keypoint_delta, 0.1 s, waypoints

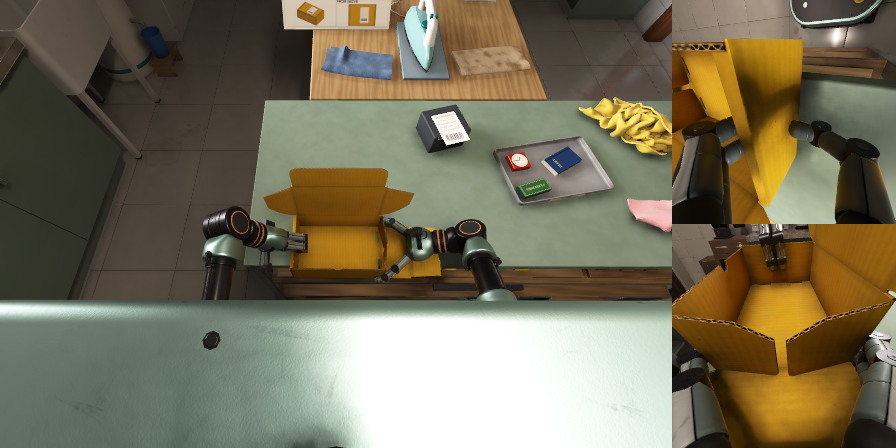R 107 757 267, -93 37 3, 3 0 100, 126, tips 0 -86 138, 12 82 141, -12 81 142. L -104 750 266, 48 87 11, -87 48 7, 10, tips 0 13 129, 12 -14 129, -12 -13 131. Base. Head 0 66. Camera 1628, 0 91 41, 100 0 0

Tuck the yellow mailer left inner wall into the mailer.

R500500501501501497498501497t500506504i500490505m500491504 L501500502501499499487509501t500485490i500511494m500514491 B500500500 E501500
